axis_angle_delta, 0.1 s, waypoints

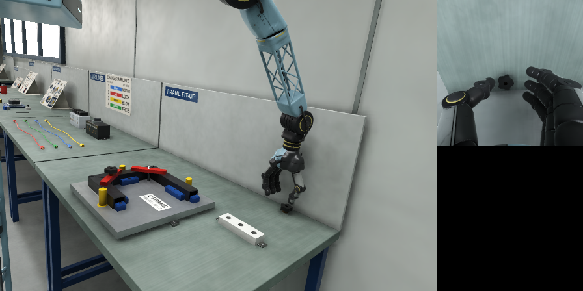R 854 66 80, 2 7 -100, -34 94 6, 61, tips 0 -43 176, 30 41 178, 0 41 178, -30 41 178. Camera 277 -773 481, 34 91 -24, 94 -32 10

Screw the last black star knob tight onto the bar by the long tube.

position: 0.8 -0.1 -0.6; rotation: 0.22 -0.85 0.47 1.0; gripper: 6.0; thumb: 0.0 0.0 0.0; index: 0.0 0.0 0.0; middle: 0.0 0.0 0.1; ring: 0.0 0.0 0.0
